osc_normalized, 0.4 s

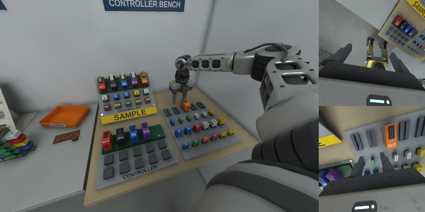R 462 -438 103, -1 1 -100, -31 -95 0, 46. L 364 174 472, 0 0 -100, 0 -100 0, 110. Base. Head -36 38. Camera 110 -50 474, 64 -46 -62, -58 -81 0

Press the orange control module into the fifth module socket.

[0.043, -0.379, -0.059, 0.000, 0.000, 0.000, 0.16, 0.000, 0.000, 0.000, 0.000, 0.000, 0.000, -1.00, 0.000, 0.000, 0.000, 0.000, 0.000]
